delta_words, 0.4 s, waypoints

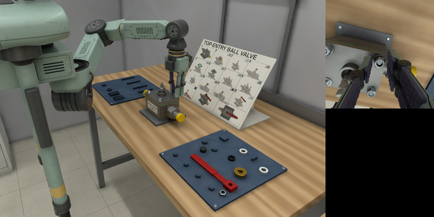R 53 420 975, 0 100 0, 71 0 -71, 26. Base. Camera 534, 0 46 89, 100 0 0

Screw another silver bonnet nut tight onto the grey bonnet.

R left 2 ccw 50 B500500500
